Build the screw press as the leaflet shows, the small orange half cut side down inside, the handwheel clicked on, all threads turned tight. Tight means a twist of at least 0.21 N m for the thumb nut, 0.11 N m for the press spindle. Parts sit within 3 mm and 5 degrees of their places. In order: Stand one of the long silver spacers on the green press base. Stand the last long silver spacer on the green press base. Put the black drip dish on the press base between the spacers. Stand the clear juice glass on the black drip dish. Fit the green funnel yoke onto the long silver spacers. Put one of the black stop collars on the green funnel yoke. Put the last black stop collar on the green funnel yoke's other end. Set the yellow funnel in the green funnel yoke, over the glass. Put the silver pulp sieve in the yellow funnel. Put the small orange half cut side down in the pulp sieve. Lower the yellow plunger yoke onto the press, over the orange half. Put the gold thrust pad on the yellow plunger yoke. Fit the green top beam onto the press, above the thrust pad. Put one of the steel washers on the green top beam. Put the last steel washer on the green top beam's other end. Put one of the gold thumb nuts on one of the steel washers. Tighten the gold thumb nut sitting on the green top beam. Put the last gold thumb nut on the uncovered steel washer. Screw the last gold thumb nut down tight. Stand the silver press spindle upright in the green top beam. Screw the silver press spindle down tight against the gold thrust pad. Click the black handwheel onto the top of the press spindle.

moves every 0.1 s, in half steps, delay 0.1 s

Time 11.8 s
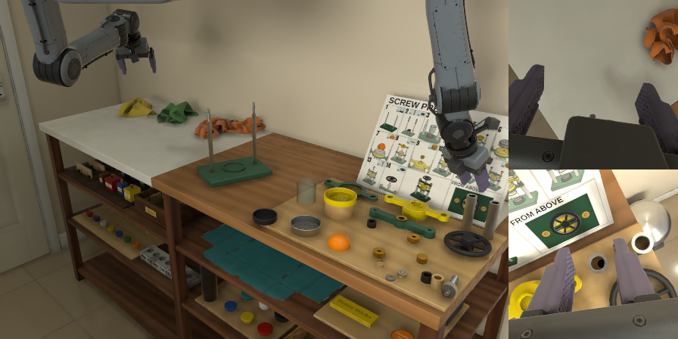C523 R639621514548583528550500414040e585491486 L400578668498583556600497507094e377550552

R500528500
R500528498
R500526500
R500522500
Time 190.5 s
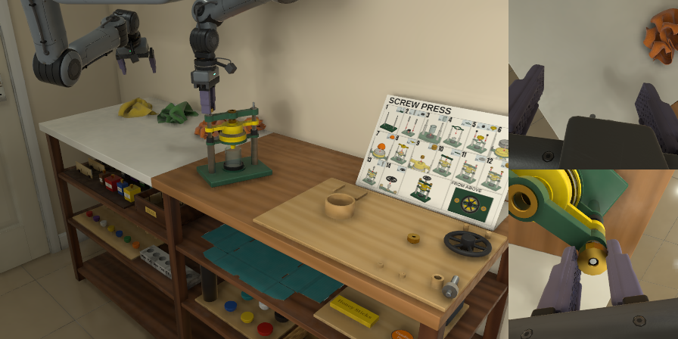C523 R466598606500600501455501411028e524503570 L400578668498583556600497507094e377550552

R500502500500602502500e500502500
R500502500500602502500e502500500
R500502502500602502500e500504498
R500502502500602502500
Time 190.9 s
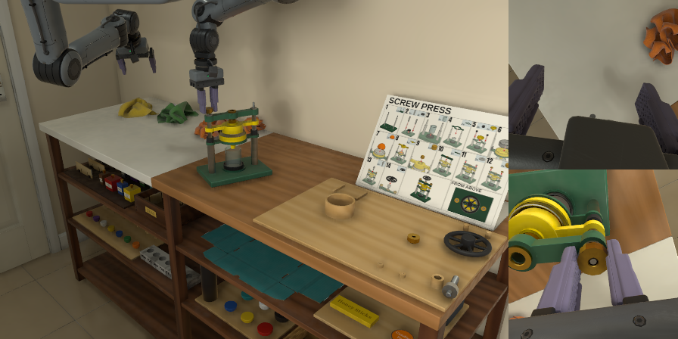C523 R466598606500600501405500468028e524503569 L400578668498583556600497507094e377550552

R500502502500602502500
R500502502500594502510
R500502502500558502508
R500502502500520502500
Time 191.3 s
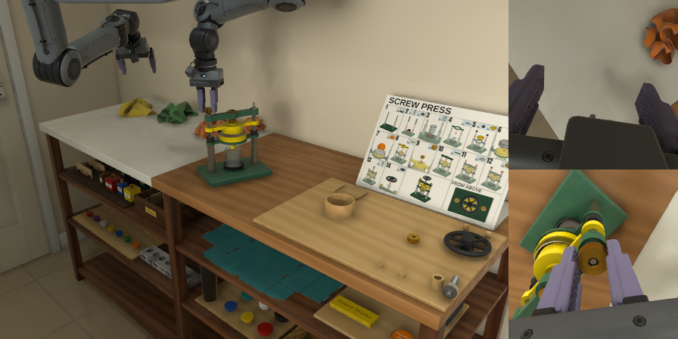C523 R466598606500600500405500531028e523508567 L400578668498583556600498507094e377550552

hold
hold
R500500500500500500500
R500500500500492500500e502492504
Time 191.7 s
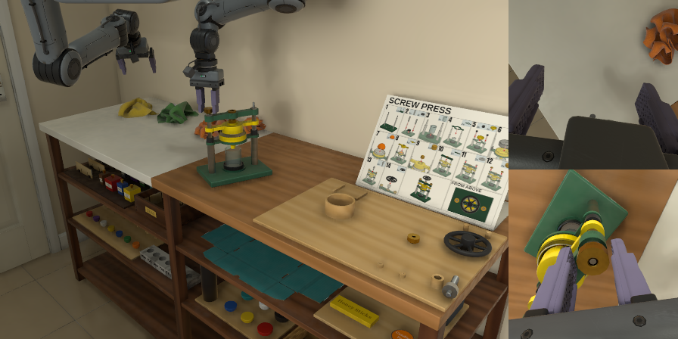C523 R466598606500600500405500533036e524508567 L400578668498583556600497507094e377550552

R498500500500454500500e501482510
R500498500500414500500
R500498500500396500500
R500500500500392500500
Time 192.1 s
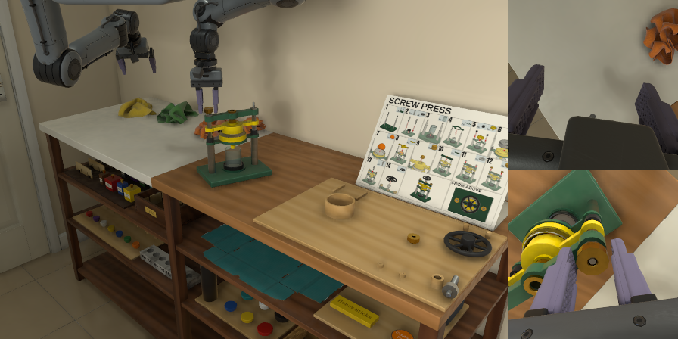C523 R466598606500600500402500479036e524504569 L400578668498583556600497507094e377550552

R500500500500392500500e497468514
R500500500500392500500
R500500500502392500500
R498500500502392500500
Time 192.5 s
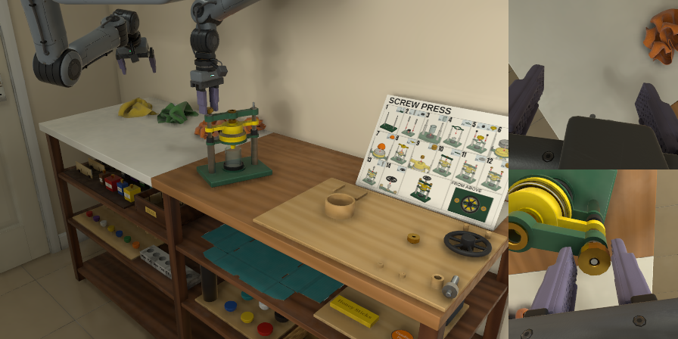C523 R466598606499600501449500414036e523498572 L400578668498583556600498507094e377550552

R500498500500392500500e489464513
R500498500500392500500
R502500500500392498500
R500502498500392498500e481466513
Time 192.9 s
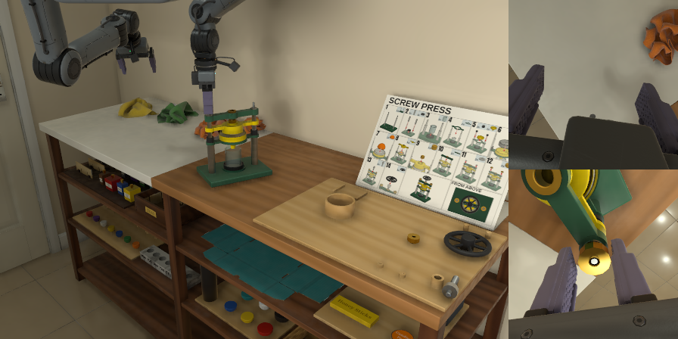C523 R466598606500600500529500404036e520490575 L400578668498583556600497507094e377550552

R500500500500394500500
R500498502500392500500
R500498500502392500500e479462511
R500500500502392500500
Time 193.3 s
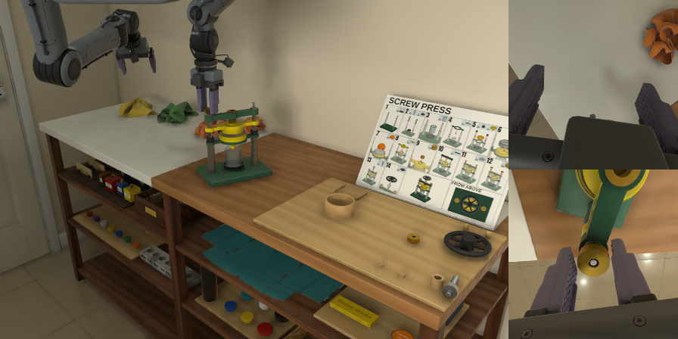C523 R465598606500600501590500457036e516482577 L400578668498583556600498507094e377550552

R502500500500394500500e486476505
R500500500500394500500e496494502
R498500500500392500500e498496500
R500500500500392500500e500500500
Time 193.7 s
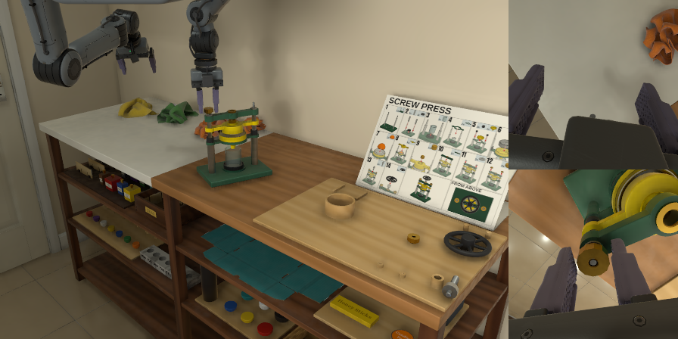C523 R466598606500600500593500536036e514479578 L400578668498583556600498507094e377550552

R500500502500392500500e504502498
R502500500500392500500e506504498
R500500500500392500500e504502498
R500500500500392500500e498496500
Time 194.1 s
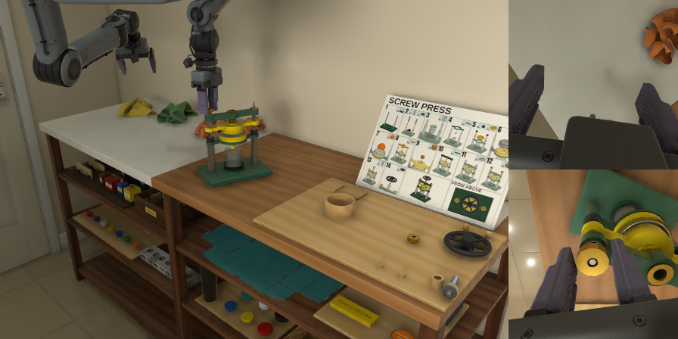C523 R466598606500600500537500593036e515480578 L400578668498583556600497507094e377550552

R498500500500392500500e494496502
R500500500502392500500e502500500
R500500500502394500500
R500500500500400500464
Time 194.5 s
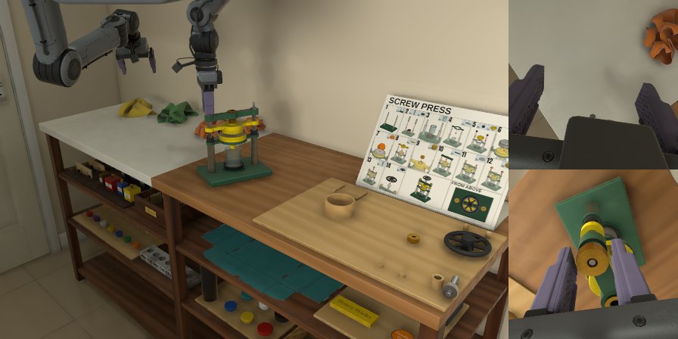C523 R466598606499600501457499590036e513478578 L400578668498583556600497507094e377550552

R498498500500436500500
R500500498500476500500
hold
hold
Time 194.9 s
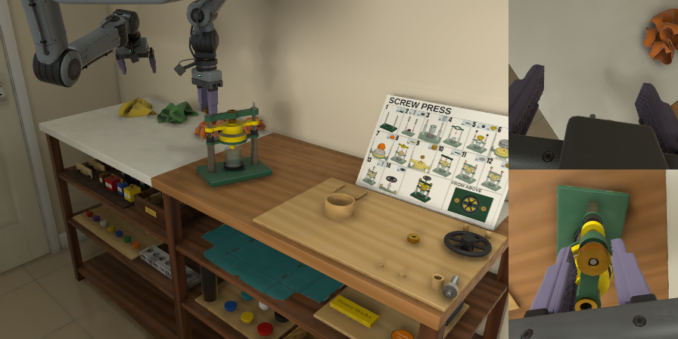C523 R466598606499600500433499574029e511475579 L400578668498583556600497507094e377550552

hold
hold
hold
R500500500500544500500
R500500500500588500500
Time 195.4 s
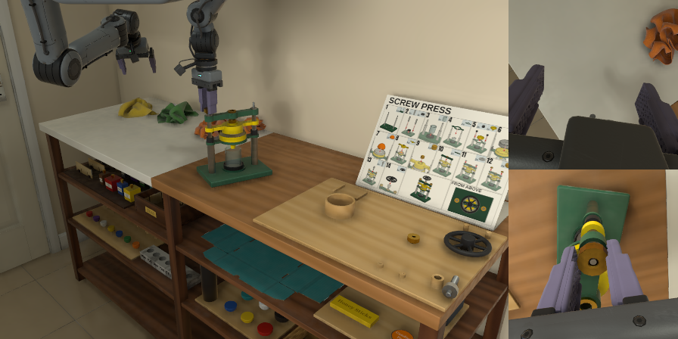C523 R466598606499600500443499582028e512476578 L400578668498583556600497507094e377550552

R500500500500602500500
R500500500500602500500
R500500500500604500500
R500500500500604502500
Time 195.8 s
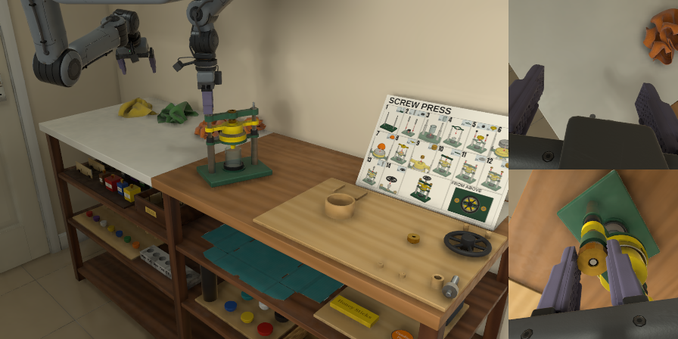C523 R466598606500600501518499598028e517484577 L400578668498583556600497507094e377550552

R500500500500602502500
R500500500498602502500
R500500500498602502500
R500500500500602500500
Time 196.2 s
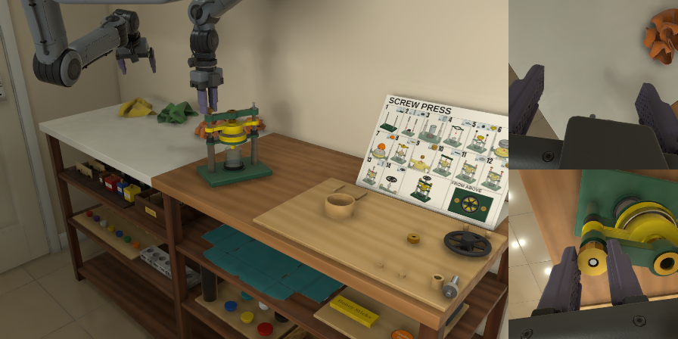C523 R466598606500600501582500557028e521492574 L400578668498583556600497507094e377550552

R500500500500604500500
R500500500500604502500
R500500500500602502500
R500500500500602502500
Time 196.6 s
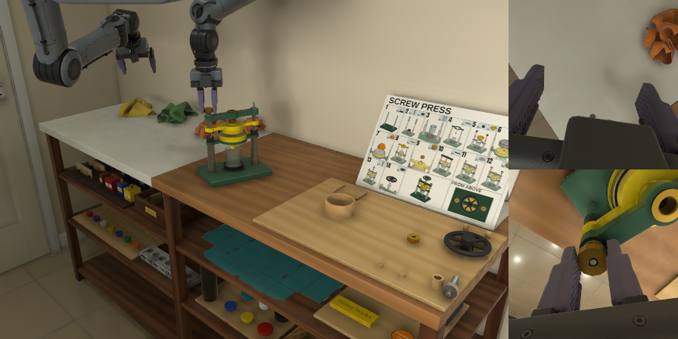C523 R466598606500600501598500482028e523499571 L400578668498583556600497507094e377550552

R500500500500604502500
R500500500500604502500
R500500500500602502500e502506496
R500500500500602502500e504496500
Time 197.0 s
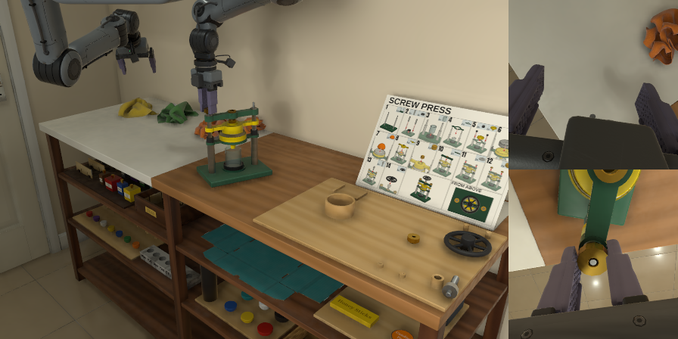C523 R466598606500600500557500418028e523504569 L400578668498583556600497507094e377550552

R500500500500604502500e504498500
R500500500500604502500e504498500
R500500500500602502500e502502498
R500500500500602500500e500502498
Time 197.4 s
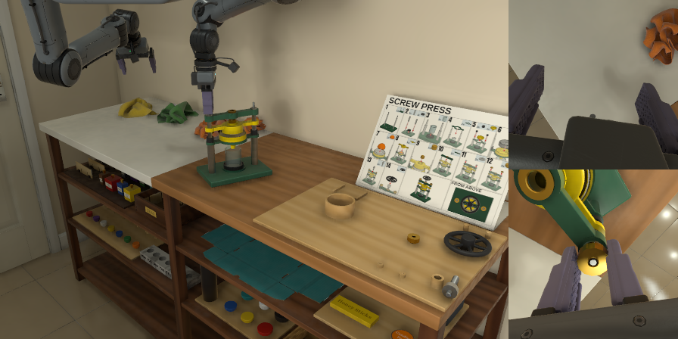C523 R466599606500600500482500402028e524503569 L400578668498583556600497507094e377550552

R500500500500604500500e500504498
R500500500500604502500e502500500
R500500500500602502500e500500502
R500500500500602500500e500500500
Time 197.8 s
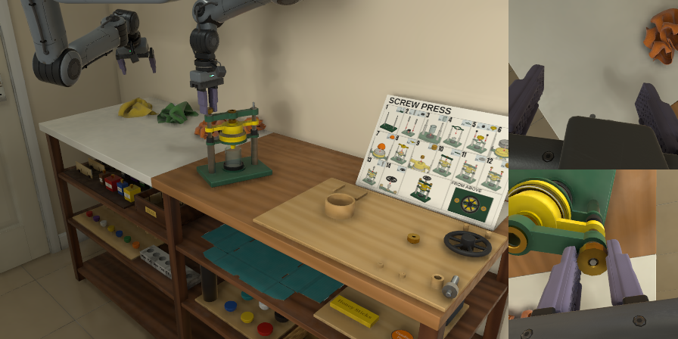C523 R466599606500600501417500444028e524504569 L400578668498583556600497507094e377550552

R500500500500604502500
R500500500500596502510e502518492
R500500500500560500508
hold
